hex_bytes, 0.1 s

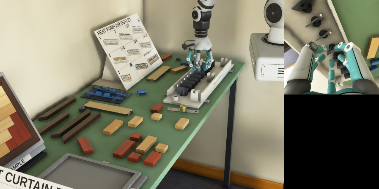R 258 617 1747, 0 100 0, 33 0 94, 37, tips 0 -26 146, 25 -8 147, 16 22 146, -15 21 147, -26 -8 146. Base. Camera 688, -1 40 92, 100 3 0

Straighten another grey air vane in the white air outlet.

800800848800800800E4980082D8017D280B8027E57D980181C7DC802826810802800800800
